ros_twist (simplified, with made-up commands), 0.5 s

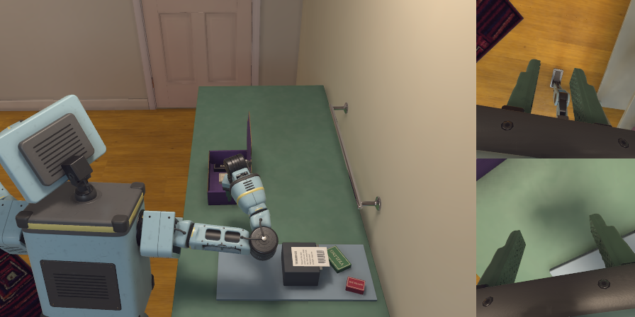R 296 -487 144, 14 -6 -99, -22 -98 3, 71. L 485 295 144, 13 -1 -99, 4 -100 1, 34. Base. Camera -1002 -576 1435, 77 6 -64, 7 -100 -1

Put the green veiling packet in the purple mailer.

right_twist: {linear: {x: -0.053, y: -0.160, z: 0.003}, angular: {x: -0.07, y: -0.01, z: -0.55}}
right_gripper: {position: 0.071}
left_twist: {linear: {x: 0.000, y: 0.000, z: 0.000}, angular: {x: 0.00, y: 0.00, z: 0.00}}
left_gripper: {position: 0.034}
cmd_vel: {linear: {x: 0.000, y: 0.000}, angular: {z: 0.000}}
